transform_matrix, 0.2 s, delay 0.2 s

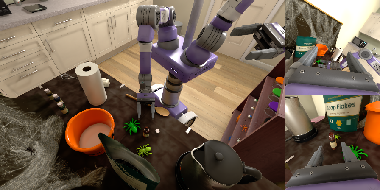R 483 243 68, 53 79 -31, 83 -56 0, 58. L 219 380 442, 89 -45 -7, -42 -87 25, 94. Camera 710 524 646, -38 -53 -75, -82 57 1
right matrix: 0.172 0.832 0.528 0.483 0.257 -0.555 0.791 0.243 0.951 0.000 -0.310 0.068; gripper: 0.058
left matrix: 0.171 -0.418 0.892 0.219 0.190 -0.874 -0.446 0.380 0.967 0.246 -0.070 0.442; gripper: 0.094

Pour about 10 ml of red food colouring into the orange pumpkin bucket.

right matrix: 0.172 0.832 0.528 0.497 0.257 -0.555 0.791 0.265 0.951 0.000 -0.310 0.054
